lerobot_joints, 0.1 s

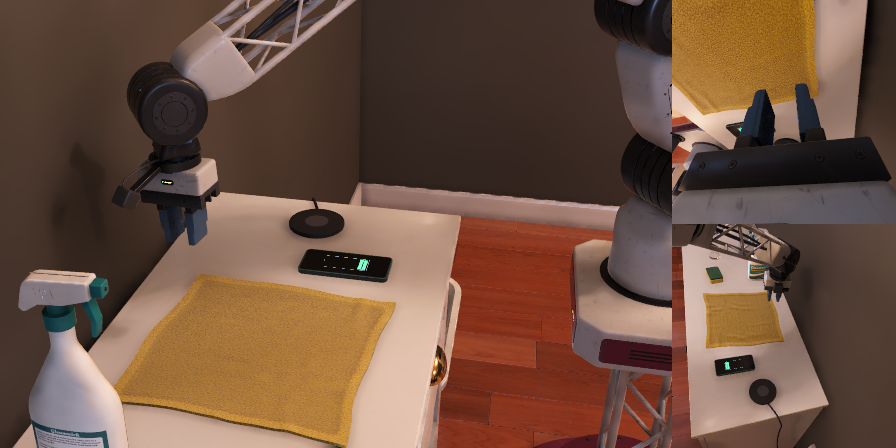R joints -35 22 14 86 2 60 -48, 759 533 154, -6 0 -100, 99 -14 -6, 26. Camera 327 1527 729, 19 -86 -47, -98 -21 0
{"j1.pos": -35.4, "j2.pos": 22.2, "j3.pos": 14.2, "j4.pos": 86.4, "j5.pos": 2.2, "j6.pos": 59.9, "j7.pos": -47.7, "grip.pos": 27}

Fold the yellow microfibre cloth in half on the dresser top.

{"j1.pos": -35.7, "j2.pos": 23.6, "j3.pos": 14.1, "j4.pos": 85.0, "j5.pos": 2.3, "j6.pos": 59.6, "j7.pos": -52.0, "grip.pos": 27}
